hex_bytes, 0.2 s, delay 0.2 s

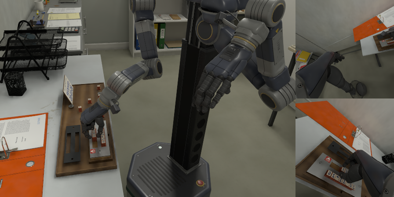R -184 660 766, 4 100 1, -98 4 -21, 8, tips 15 30 125, 16 64 126, 7 44 70, -10 41 62, -22 39 56. L 181 349 569, 0 100 0, 80 0 61, 96, tips 15 12 123, 21 -106 124, 4 -106 125, -13 -107 122, -28 -104 102. Base. Camera 1461, 2 54 84, 100 -4 0

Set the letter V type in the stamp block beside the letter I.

6488487C37E47F8503E4B7FF7E97FF7F48208008008008008008008007FE80480C800800800800800800000800800800800800800800800800800800800800800800800800800
